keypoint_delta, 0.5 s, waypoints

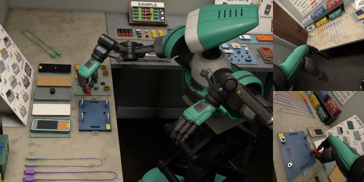R -102 1148 1597, -4 100 -3, -71 -4 -71, 0, tips 15 37 124, 16 57 125, 6 45 65, -10 42 58, -22 41 52. L 274 989 1174, -1 100 1, 88 0 47, 96, tips 15 12 123, 21 -106 124, 4 -106 125, -13 -107 122, -28 -104 102. Base. Camera 1247, 6 58 81, 100 -10 0

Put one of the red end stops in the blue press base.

R538508397495500505514499485t501506498i501494498m500500500r500500500l500500500 L500500500 B500500500
